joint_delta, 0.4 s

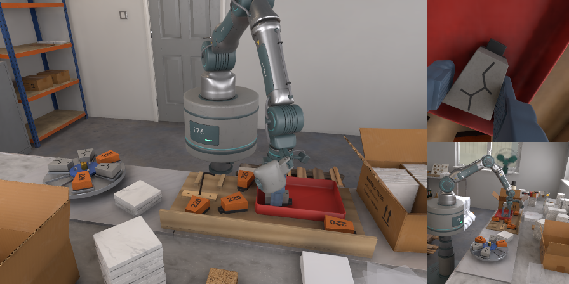R joints -45 53 92 0 35 108, 458 421 837, 1 0 -100, 89 46 1, 51. Torso joints 229. Base. Camera 1157 610 1353, -79 -44 -42, -49 87 -1

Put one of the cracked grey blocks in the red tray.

R501504501503494496491 B500500500
